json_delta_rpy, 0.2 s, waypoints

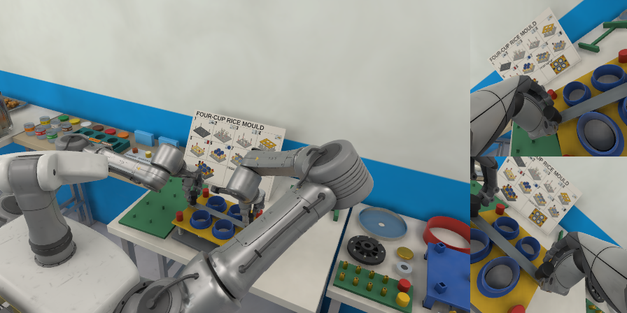R 603 -111 139, 0 -1 -100, 99 15 0, 32, tips 15 26 134, 26 73 135, 7 76 135, -11 43 71. L 603 113 139, -1 -1 -100, -99 -15 1, 33, tips 15 -26 134, 26 -75 135, 7 -75 136, -11 -43 71. Base. Camera -171 -496 893, 74 42 -52, 51 -86 3

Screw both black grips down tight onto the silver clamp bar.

{"right": {"position": {"x": 0.5, "y": -1.2, "z": 0.0}, "rotation": {"roll": 0.7, "pitch": 0.2, "yaw": 2.4}, "grip": 0.24, "thumb": {"thumb_x": 1.0, "thumb_y": 4.0, "thumb_z": 0.0}, "index": {"index_x": -0.5, "index_y": -1.3, "index_z": 0.1}, "middle": {"middle_x": 0.0, "middle_y": -5.0, "middle_z": 0.0}, "ring": {"ring_x": 0.0, "ring_y": 0.0, "ring_z": -0.3}}, "left": {"position": {"x": -0.1, "y": 0.2, "z": 1.2}, "rotation": {"roll": 0.9, "pitch": -0.4, "yaw": 2.7}, "grip": 0.24, "thumb": {"thumb_x": 1.0, "thumb_y": -3.9, "thumb_z": 0.0}, "index": {"index_x": 0.0, "index_y": 5.0, "index_z": 0.0}, "middle": {"middle_x": 0.0, "middle_y": 5.4, "middle_z": 0.0}, "ring": {"ring_x": 0.0, "ring_y": 0.0, "ring_z": -0.3}}, "base": {"forward": 0.0, "left": 0.1, "turn_left": 0.0}}
